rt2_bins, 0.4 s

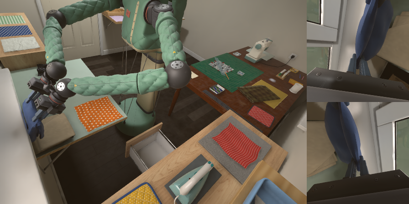R 907 266 1027, 76 5 -65, 65 -1 76, 11. L 904 404 1027, 76 -3 -65, -65 -3 -76, 10. Base. Camera 837 1038 1663, -53 -50 -69, -78 61 16

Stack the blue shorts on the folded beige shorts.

0 131 128 108 128 123 128 240 132 128 108 130 124 126 241 128 128 128
